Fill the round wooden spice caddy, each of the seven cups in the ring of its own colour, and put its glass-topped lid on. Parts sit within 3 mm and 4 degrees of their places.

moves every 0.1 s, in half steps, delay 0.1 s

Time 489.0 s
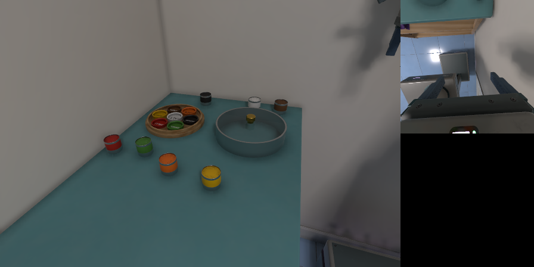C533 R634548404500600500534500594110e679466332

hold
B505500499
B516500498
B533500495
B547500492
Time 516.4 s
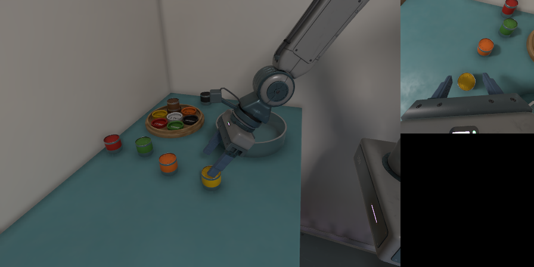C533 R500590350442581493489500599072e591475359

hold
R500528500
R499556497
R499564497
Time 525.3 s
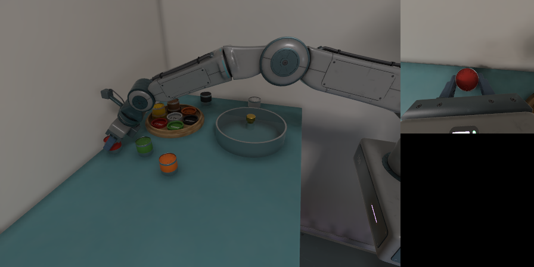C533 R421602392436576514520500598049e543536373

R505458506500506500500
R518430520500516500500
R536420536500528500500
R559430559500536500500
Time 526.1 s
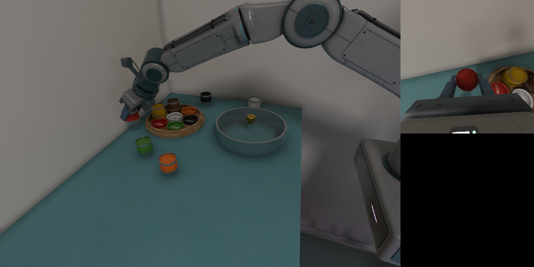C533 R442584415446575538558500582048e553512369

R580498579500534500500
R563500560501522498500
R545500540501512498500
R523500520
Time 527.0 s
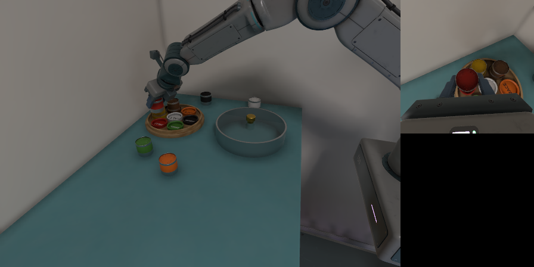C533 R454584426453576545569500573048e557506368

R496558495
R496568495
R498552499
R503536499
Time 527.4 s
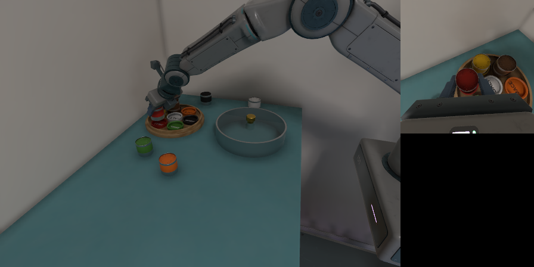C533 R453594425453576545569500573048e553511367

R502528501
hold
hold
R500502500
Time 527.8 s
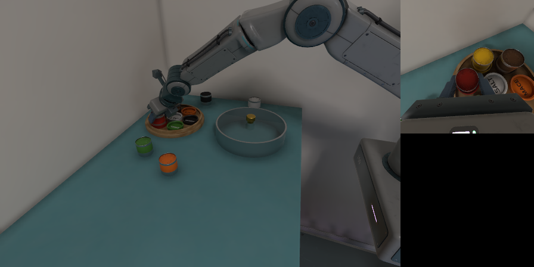C533 R453598426452575545569500573048e552512367

hold
hold
R500502500500500500510
R500502500500500500508
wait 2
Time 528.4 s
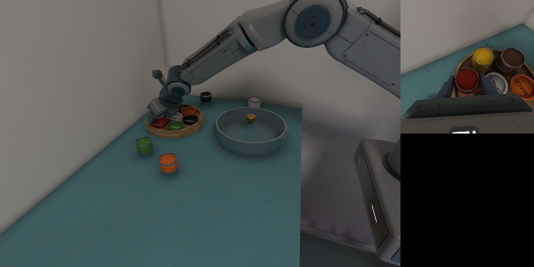C533 R453599426453575545569500573056e552513367

R500490500e506494509
R500474500
R501450496497498498500
R499430487495494494500
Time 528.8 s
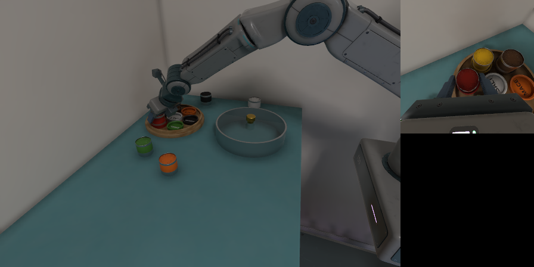C533 R453595426453575545569500573056e554510369

R497426469490490486515
R492436444485486480500
R488456419483482476500
R484476407481480475500
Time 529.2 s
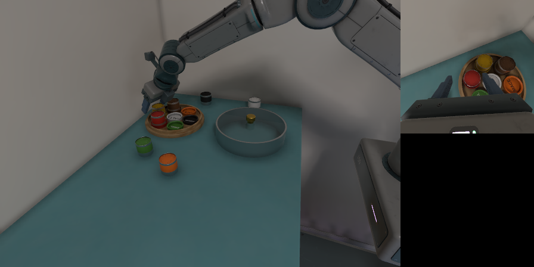C533 R453582417458583535563499578071e558506372

R484496399481480475500
R486510401481480475500
R488526407483482476500
R489544420484484477500
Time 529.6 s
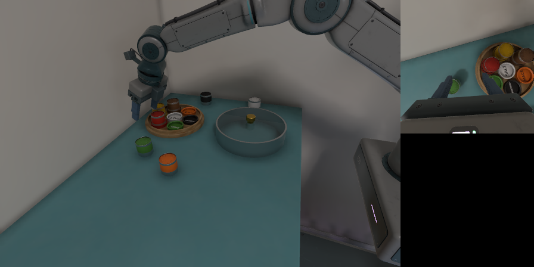C533 R450582395471594517550499587071e553513371

R492552441488486482500
R495548468
R501532488497498498500
hold
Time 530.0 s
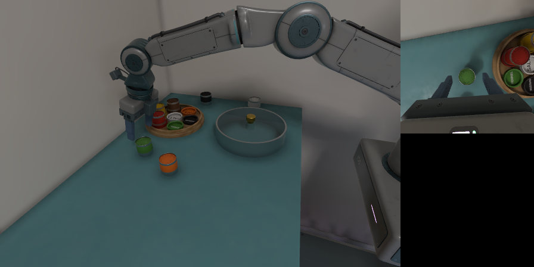C533 R449591387478597511544500590071e548521369

R499504502
hold
R500500500
R500504500
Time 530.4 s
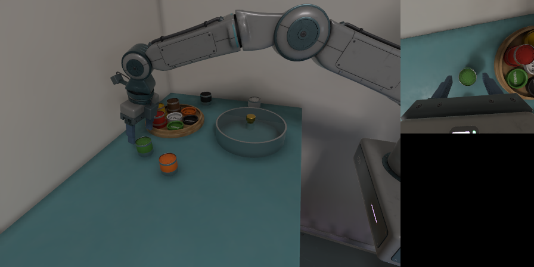C533 R449592387478597510544500590071e548521370

R500526500
R500550500
R502558501
R500542500
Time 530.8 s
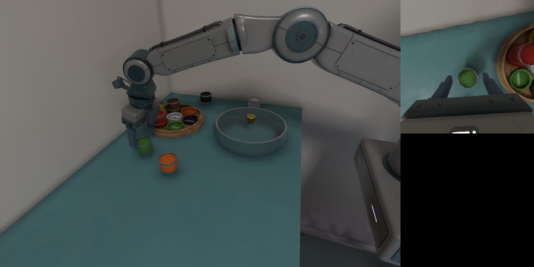C533 R449598387478597510544500590071e547524370

R502522501
hold
R500500500
R500498500500500500469
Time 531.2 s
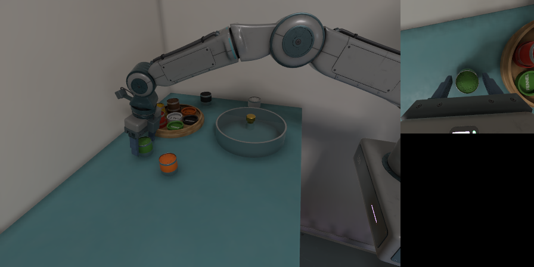C533 R449602387478597510544500590071e547525370

hold
hold
hold
hold
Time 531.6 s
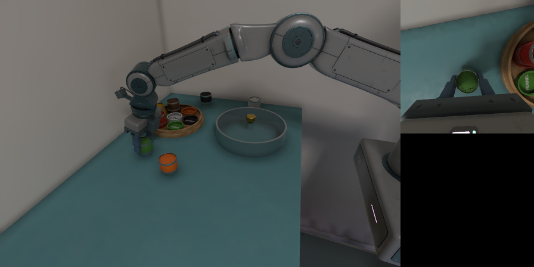C533 R449602387478597510544500590048e547525370

hold
R500484500500500500490
R503464502
R509438511
R519426525
R534430550
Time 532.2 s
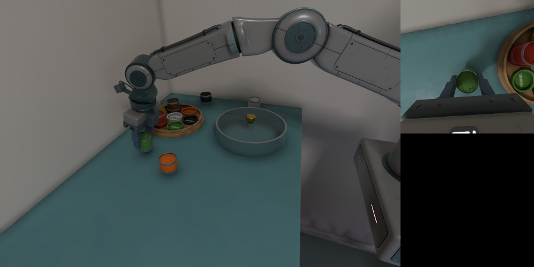C533 R450592389478597510544500590048e549519371

R549446570
R560470582500502500500
R561486585
R558498581
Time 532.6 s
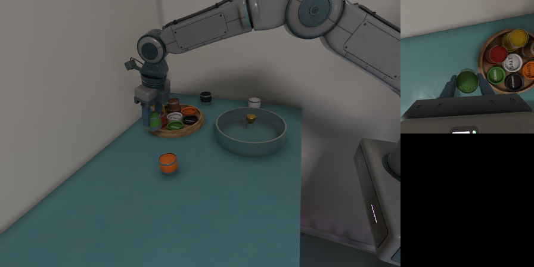C533 R460585403478597511545500589048e558509378

R553500575499502497500
R542500555
R529498539
R515500520
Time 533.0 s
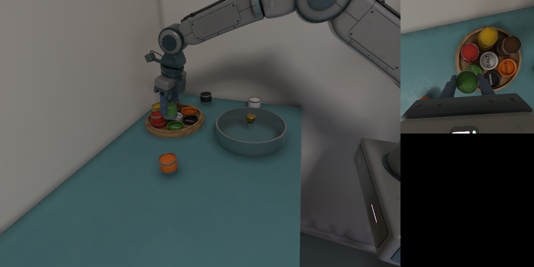C533 R469585416479597510546500589048e563506384

hold
hold
hold
R499526502
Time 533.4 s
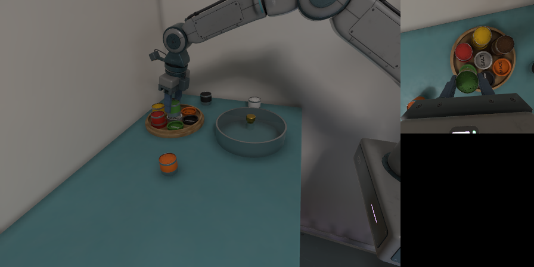C533 R470585418479597511546500589048e563505385

R498552503
R499564502
R500552500501500503500
R500536500
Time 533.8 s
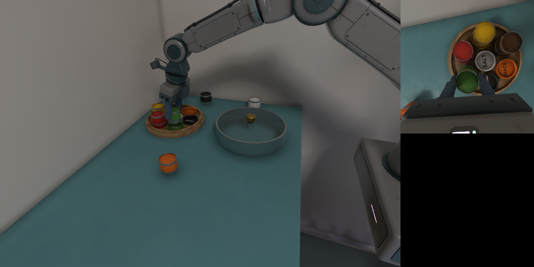C533 R470594418479597511546500589048e561509386

R500526500
R500514500
hold
hold
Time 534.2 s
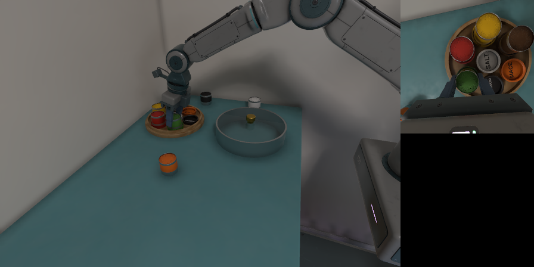C533 R470599418478597511546500589048e561510386

R500500500500500500510
R500500500500500500509
hold
hold
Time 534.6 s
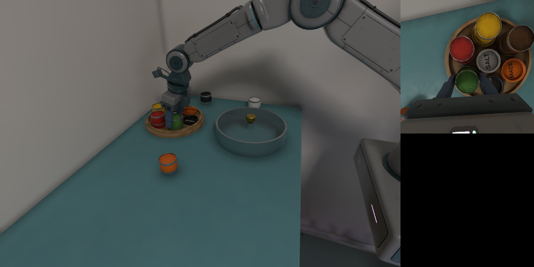C533 R470599418478597511546501589057e561510386

R500496500
R500482500
R500464500
R501442498
R500434493499500497515
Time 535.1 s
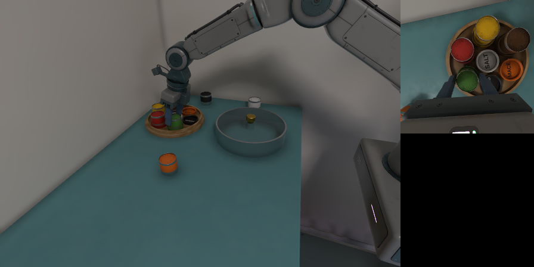C533 R470593418478597511546501589057e562508385

R501440470e511476488
R501460442498500496500
R501482416496500495500
R500500401497500493500
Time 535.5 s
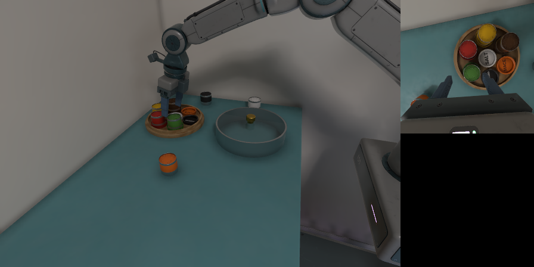C533 R470584411480597510546500589072e564503381

R501514392497498493500
R501518392497498493500
R503522393496500492500
R502524395496500492500
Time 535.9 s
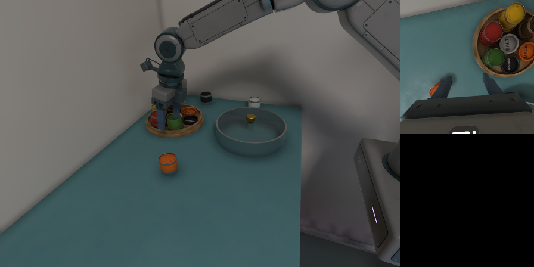C533 R471586389484598508545500589072e562500371

R503522400497500493500
R502518409496500495500
R501514428498500496500
R501510450
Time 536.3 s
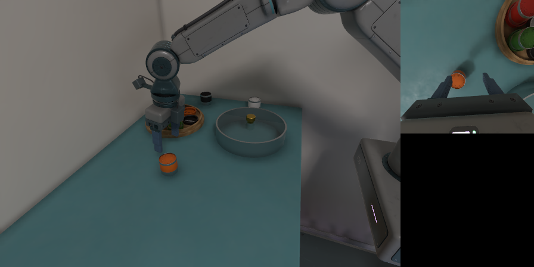C533 R471591368489599506545500589072e560500363

R501506474
hold
hold
hold
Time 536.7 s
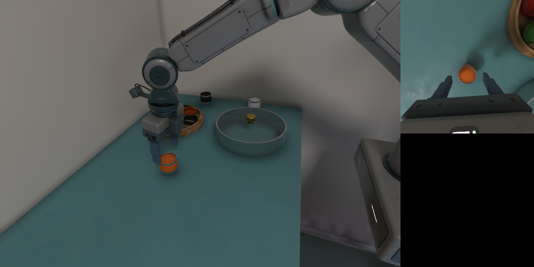C533 R471592365489599506545500589072e559500362

hold
R500526500
R499552502
R502560501
R500542500
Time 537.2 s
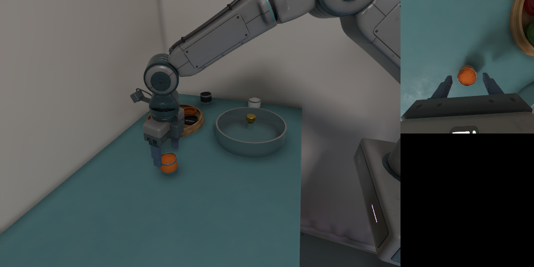C533 R471598365490599506545500589072e557503362

R502520501
hold
hold
R500498500500500500469
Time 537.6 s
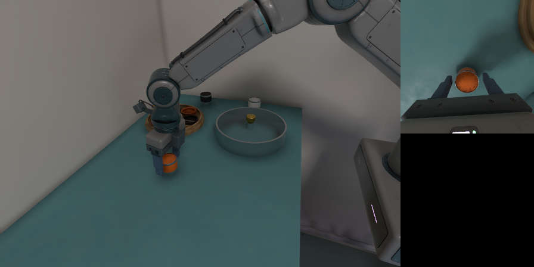C533 R471602365490599506545500589072e556504362

hold
hold
hold
hold
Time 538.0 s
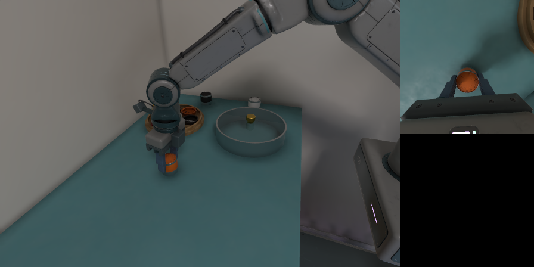C533 R471602365490599506545500589049e556504362

hold
R500480500500502500490
R501456506500504500500
R503426521500512500500
R507414543500520500500
R511422573500526500500
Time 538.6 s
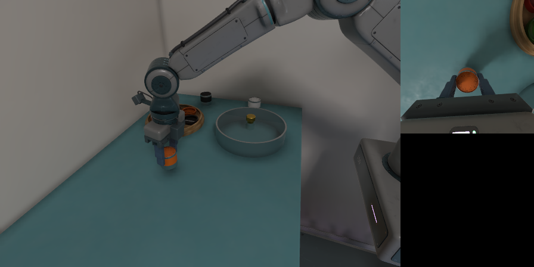C533 R472592368490599506550500587048e560500363

R514444597500530500500
R516470615500530500500
R515486619500530500500
R518496619500530500500
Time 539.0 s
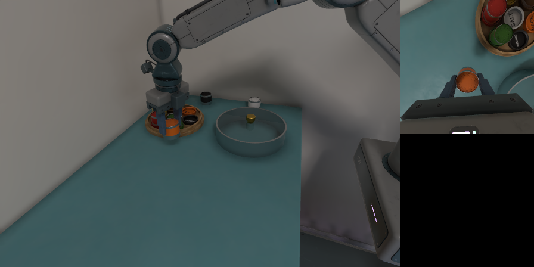C533 R475582390492599508568500573048e563499370

R517500621500530500500
R517500621500530500500
R517500621502530501500
R518500619502530501500
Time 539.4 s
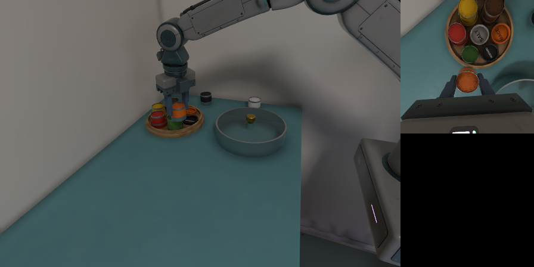C533 R478582415493599510582500557048e562504379

R518502619500530500500
R516504615500528500500
R514506607500524500500
R511510583502516501500
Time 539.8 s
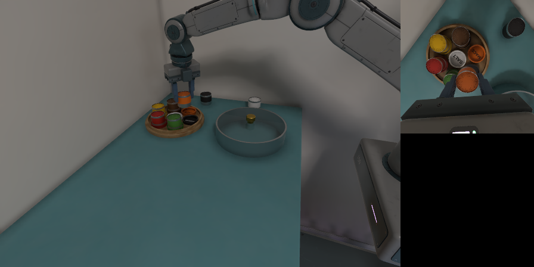C533 R480583435495599511591500542048e560514390

R508512556502508501500
R502508528
R502502508
hold
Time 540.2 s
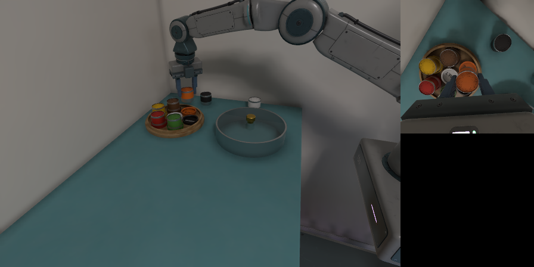C533 R482584446495599511593500537048e560519394

hold
hold
R499528502
R499554502
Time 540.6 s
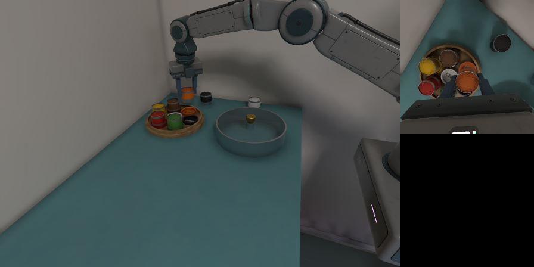C533 R482586445495599511593500537048e559519394

R501566503
R500552500
R501536498
R500526500e499510512
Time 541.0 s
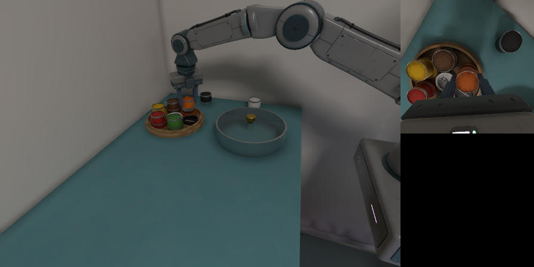C533 R482597446495599511593500537048e558522394

R500514500e500506510
hold
hold
hold
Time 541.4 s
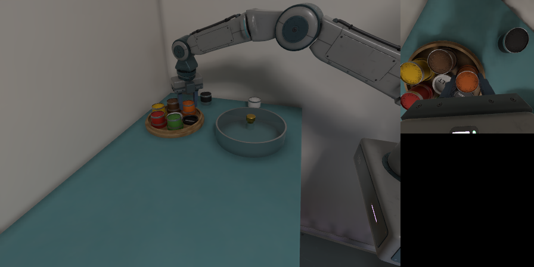C533 R482599446496599511593500537048e559522395

R500502500498502499510
R500502500498502499508
R500502500500500500500
hold
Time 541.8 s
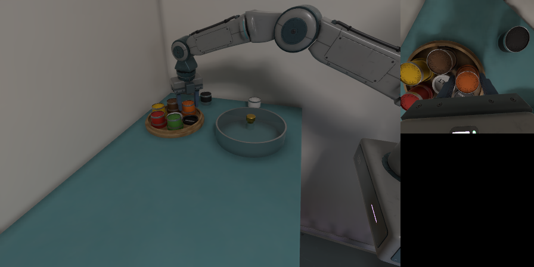C533 R482599446496599511593500536056e558523396

R502486501
R502466501500502500500
R504436508500510500500
R510412514500522500500
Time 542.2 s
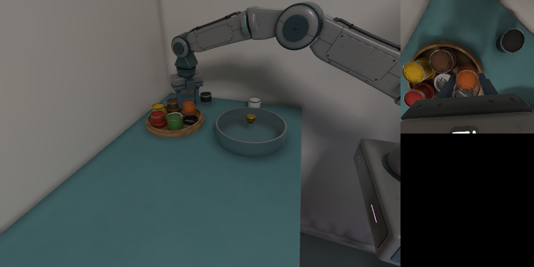C533 R482591447496599511595500532056e559521395

R522404535500532500515
R541416557500536500500
R557448580500538500500
R565486593500538500500
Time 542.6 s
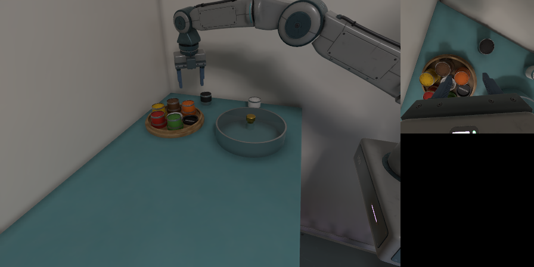C533 R489577457499599512599500511071e562521399

R561526588500538500500
R549562570500536500500
R533574544500528500500
R516568523500516500500
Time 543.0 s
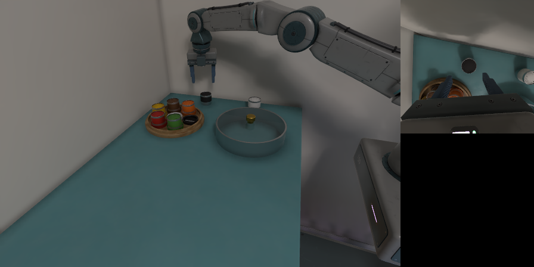C533 R500588472502599511599500485071e565527407

R504542508
R500520500
hold
hold
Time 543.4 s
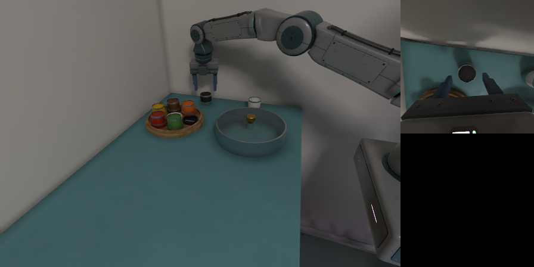C533 R500592472502599511599500484071e565528407

R500500500
R500506500
R501528506
R500550510
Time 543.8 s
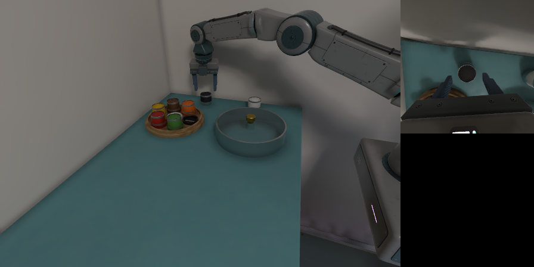C533 R500595473502599512599500484071e564529407

R502556508
R501544503
R500522500
hold
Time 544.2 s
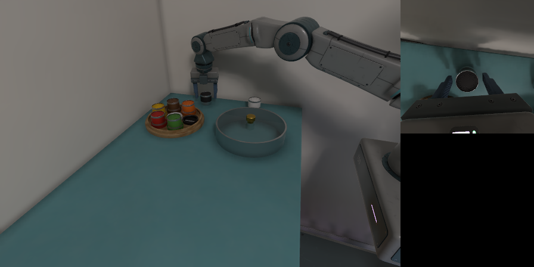C533 R500603473502599511599500484071e564532408

hold
R501500498500500500469
hold
R500500500
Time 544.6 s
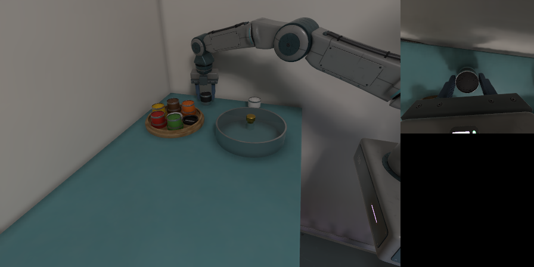C533 R500603473502599512599500484049e564532408

hold
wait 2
R500482500
R499460497
R495434487
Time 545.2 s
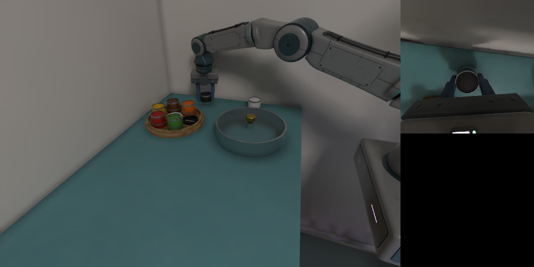C533 R500601474502599511599500484049e564531408

R490422472
R480424448500502500500
R475436427
R468458408
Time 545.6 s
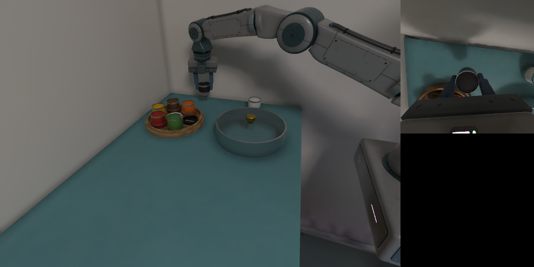C533 R497586466502599512599500483049e564521402

R466476401500502500500
R462492399
R464498400
R466504404
